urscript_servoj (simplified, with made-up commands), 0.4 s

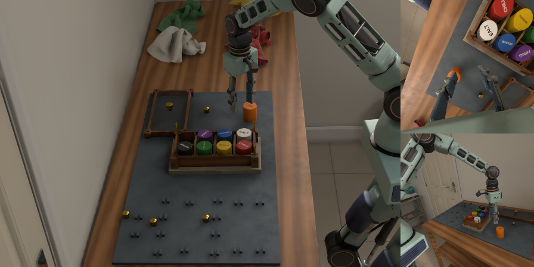R joints 17 38 -31 96 24 53 -7, 428 -331 118, 0 1 -100, 78 63 0, 60. Torso joints 388. Base. Camera 548 1333 1261, 1 -80 -60, -100 4 -7
servoj([0.2998, 0.6655, -0.5455, 1.6836, 0.4219, 0.9168, -0.1224])
rq_move(144)
set_torso([0.388])
set_base([0.000, 0.000, 0.0000])

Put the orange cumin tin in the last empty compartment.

servoj([0.4127, 0.7107, -0.5320, 1.6462, 0.4345, 0.9063, -0.2203])
set_base([0.000, 0.000, -0.0001])
